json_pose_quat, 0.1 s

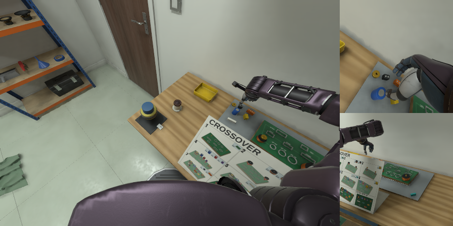R 509 -404 114, -1 0 -100, 65 -76 -1, 39, tips 12 14 104, 20 66 105, 6 65 105, -8 33 55, -18 33 50. Base. Camera 121 -3 604, 54 0 -84, 0 -100 0
{"arm": {"position": [0.509, -0.404, 0.114], "rotation": [0.003, -0.939, -0.344, 0.002], "gripper": 0.039, "thumb": [0.012, 0.014, 0.104], "index": [0.020, 0.066, 0.105], "middle": [0.006, 0.065, 0.105], "ring": [-0.008, 0.033, 0.055], "little": [-0.018, 0.033, 0.050]}, "base": [0.000, 0.000, 0.000]}

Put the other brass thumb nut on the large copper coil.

{"arm": {"position": [0.549, -0.409, 0.089], "rotation": [0.002, -0.935, -0.356, -0.002], "middle": [0.006, 0.064, 0.105]}}
